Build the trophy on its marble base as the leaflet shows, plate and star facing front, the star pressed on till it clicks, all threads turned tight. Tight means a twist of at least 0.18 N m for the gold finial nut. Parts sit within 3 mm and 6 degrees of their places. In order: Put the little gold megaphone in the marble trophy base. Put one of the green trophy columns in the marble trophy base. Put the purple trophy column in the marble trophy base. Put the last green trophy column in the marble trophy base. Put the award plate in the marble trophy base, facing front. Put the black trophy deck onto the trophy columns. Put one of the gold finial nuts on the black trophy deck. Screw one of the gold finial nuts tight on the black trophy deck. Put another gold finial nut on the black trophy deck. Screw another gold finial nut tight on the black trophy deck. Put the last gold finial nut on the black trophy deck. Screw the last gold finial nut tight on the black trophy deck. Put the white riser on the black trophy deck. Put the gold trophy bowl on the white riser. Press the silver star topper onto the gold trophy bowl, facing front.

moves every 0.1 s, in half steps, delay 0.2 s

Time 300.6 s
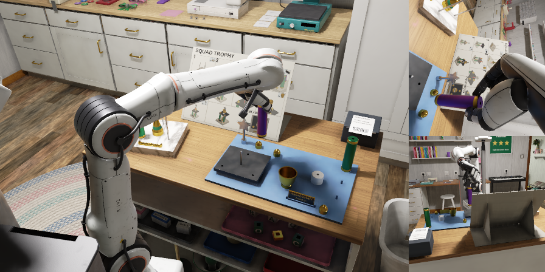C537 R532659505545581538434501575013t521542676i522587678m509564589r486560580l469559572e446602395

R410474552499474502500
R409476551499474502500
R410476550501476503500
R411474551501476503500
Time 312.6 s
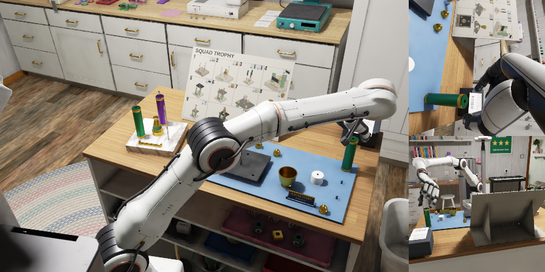C537 R609677484550582528451500587036t521527676i522607678m509562606r486558594l470556584e497626408

R494530495
R494544495t500506500i500494500
R495544497t500506500i499494500
R496532498t500506500i499494500
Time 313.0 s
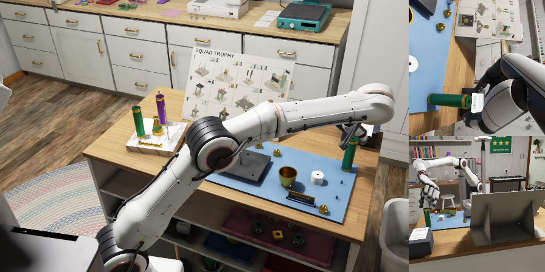C537 R608682484550582528451500587028t521532677i522601678m509562606r486558594l470556584e497625408

R496514498i500494500
Rt500505500i500493500
Rt500506500i500493500
Ri500493500
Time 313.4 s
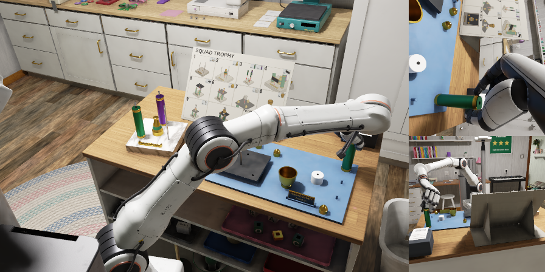C537 R608686483551582528451500587019t521538677i522594679m509561606r486558594l470556584e496625408

Rt500502499i500496499
Rt501509497i502489497m500500498r500500499l501500499
Rt501519494i503481494m500499495r500500496l501500496
Rt502527492i504475492
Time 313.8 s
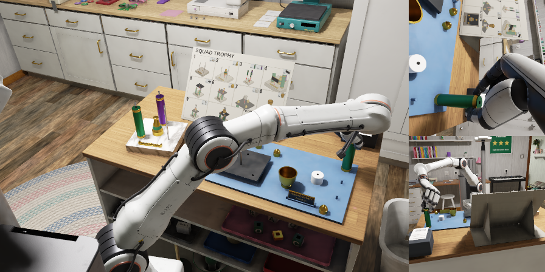C537 R608686483550582528451500587014t521541677i522590678m509562605r486558593l470556584e496625408

Rt502525492m500500495r500500496l501501496
Ri504475491m500500495r500500496l501501496
Rr500501496
Rm500500496r500501496l500501497
